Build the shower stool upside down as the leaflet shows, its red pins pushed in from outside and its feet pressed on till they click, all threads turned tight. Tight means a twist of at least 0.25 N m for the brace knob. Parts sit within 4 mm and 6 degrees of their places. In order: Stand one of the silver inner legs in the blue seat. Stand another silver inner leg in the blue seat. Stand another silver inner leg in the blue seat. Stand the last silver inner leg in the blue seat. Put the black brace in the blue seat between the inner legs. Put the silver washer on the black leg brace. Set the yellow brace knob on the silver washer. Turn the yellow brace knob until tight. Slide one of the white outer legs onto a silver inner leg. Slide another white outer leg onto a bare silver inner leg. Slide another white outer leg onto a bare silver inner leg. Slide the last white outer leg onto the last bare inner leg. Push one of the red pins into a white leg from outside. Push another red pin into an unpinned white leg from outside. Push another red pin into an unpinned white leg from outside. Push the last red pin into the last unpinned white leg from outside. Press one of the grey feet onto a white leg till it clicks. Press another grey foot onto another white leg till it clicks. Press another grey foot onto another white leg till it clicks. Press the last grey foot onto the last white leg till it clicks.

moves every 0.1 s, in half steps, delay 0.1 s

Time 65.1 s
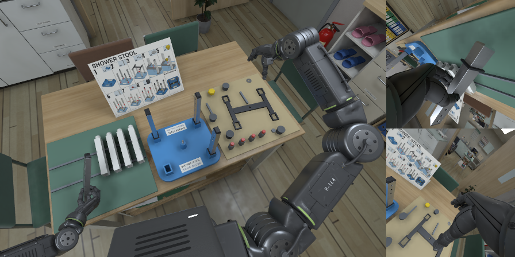C562 R558635389500600500461500592081t513490603i518589604m503590605r489590602l476588586e597613303 L398704293454512588422447466015t513476604i520448605m506448605r492464547l482465543e365627217

L570474509546514505500
L569472504548512497500
L568472498547510491500
L569470488547506485500
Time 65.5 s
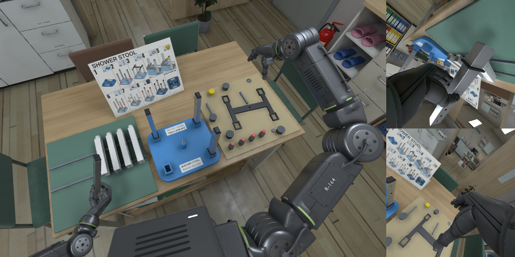C562 R558635389500600500461500592081t513490603i518589604m503590605r489590602l476588586e596613303 L410698295460487591420458458015t513476604i520448605m506448605r492464547l482465543e367644208

L567470477544506480500
L569470463541504475500
L565472452538502472500
L560474447532500471500
